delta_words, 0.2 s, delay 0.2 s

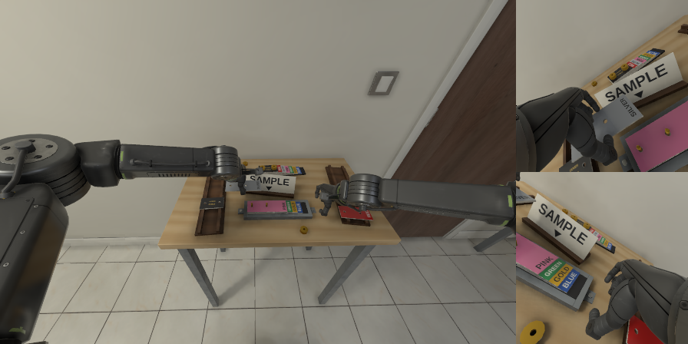R 203 458 378, -20 98 1, 4 0 100, 32, tips 13 9 92, 13 70 93, 5 37 62, -8 34 55, -18 33 50. L -46 418 428, 15 99 1, 6 0 -100, 29, tips 13 -11 91, 13 -67 91, 6 -38 54, -9 -36 49, -17 -33 45. Base. Camera 507, 0 64 77, 100 0 0

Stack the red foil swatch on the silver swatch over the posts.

R right 106 up 5 near 7 cw 3 tipright 2 open 1t500500500i500500501m500500500r500500500l499500499 L right 72 down 32 near 37 cw 2 close 15t500495499i501505499m500500500r500500499l501500500 B500500500
